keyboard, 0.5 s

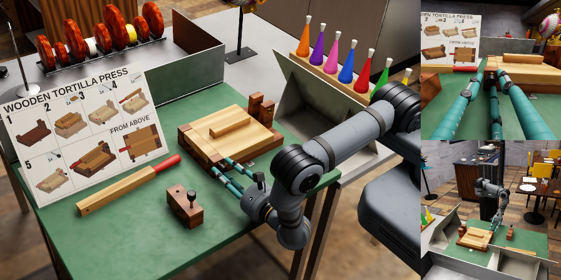R 58 943 964, -58 7 81, 54 -71 45, 42. Base. Camera 993, 1 65 76, 100 -2 0

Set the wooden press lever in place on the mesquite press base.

> d19 r13 s27 k8 e2 j6 z31
